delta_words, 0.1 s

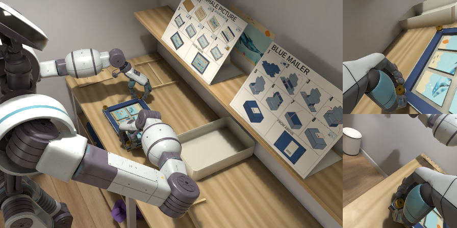R -135 1288 1164, 1 100 0, -74 1 68, 31, tips 21 32 153, 34 84 155, 9 84 154. L -109 1286 1519, 0 100 -1, -100 0 3, 31, tips 22 -33 153, 33 -84 155, 9 -84 154. Base. Camera 1342, 4 68 73, 100 -5 0

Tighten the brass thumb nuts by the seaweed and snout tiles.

R right 1 up 1 away 1 tipnear 1 ccw 22t500500500i500500500 L left 1 ccw 21 open 1t500500500i500500500m500499500 B500500500
